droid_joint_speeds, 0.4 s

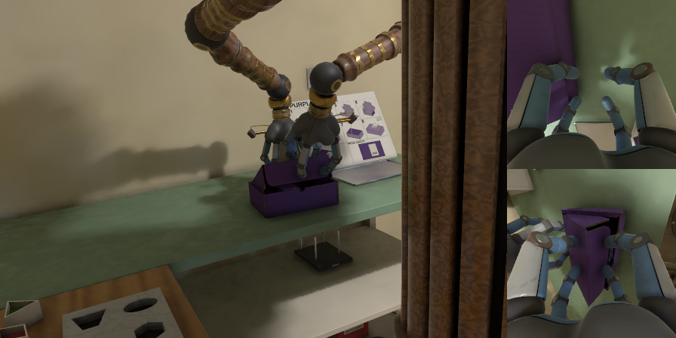R joints 21 83 -114 118 43 -79 -27, 606 29 984, 47 1 -88, -64 69 -33, 72, tips 0 -46 179, 45 0 179, 0 46 179, -46 -1 179. L joints 13 85 -116 63 101 -67 -85, 773 41 920, -9 0 -100, 69 72 -6, 71, tips 0 46 179, 45 0 179, 0 -45 179, -46 0 179. Torso joints 465. Base. Camera -524 498 1299, 94 -25 -25, -28 -96 -9

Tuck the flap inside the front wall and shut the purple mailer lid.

[0.00, -0.07, -0.06, -0.05, 0.00, 0.06, -0.01, 0.63, 0.000, 0.000, 0.000, 0.000, 0.000, 0.000, 0.000, 0.000, 0.000, 0.000, 0.000, 0.000, 0.00, 0.00, 0.00, 0.00, 0.00, 0.00, 0.00, 0.63, 0.000, 0.000, 0.000, 0.000, 0.000, 0.000, 0.000, 0.000, 0.000, 0.000, 0.000, 0.000, 0.003, 0.000, 0.000, 0.000]
